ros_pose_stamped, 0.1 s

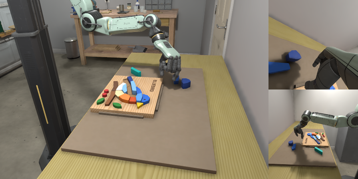R 603 -360 92, -13 -13 -98, 59 -81 3, 36, tips 20 18 149, 20 94 150, 8 53 89, -13 49 80. Base. Camera 390 -1269 509, 5 88 -47, 100 -7 -4
pose: {position: {x: 0.6034, y: -0.3602, z: 0.0920}, orientation: {x: 0.948, y: 0.305, z: -0.081, w: 0.043}}
gripper: {position: 0.0357}
thumb: {thumb_x: 0.0198, thumb_y: 0.0184, thumb_z: 0.1488}
index: {index_x: 0.0196, index_y: 0.0938, index_z: 0.1501}
middle: {middle_x: 0.0082, middle_y: 0.0526, middle_z: 0.0894}
ring: {ring_x: -0.0134, ring_y: 0.0486, ring_z: 0.0796}
base: {forward: 0.0000, left: 0.0000, turn_left: 0.000}

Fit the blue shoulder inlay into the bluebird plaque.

pose: {position: {x: 0.6180, y: -0.3573, z: 0.0921}, orientation: {x: 0.920, y: 0.377, z: -0.095, w: 0.057}}
gripper: {position: 0.0353}
thumb: {thumb_x: 0.0199, thumb_y: 0.0181, thumb_z: 0.1493}
index: {index_x: 0.0194, index_y: 0.0935, index_z: 0.1502}
middle: {middle_x: 0.0077, middle_y: 0.0527, middle_z: 0.0898}
ring: {ring_x: -0.0134, ring_y: 0.0485, ring_z: 0.0791}
base: {forward: 0.0001, left: 0.0000, turn_left: 0.000}
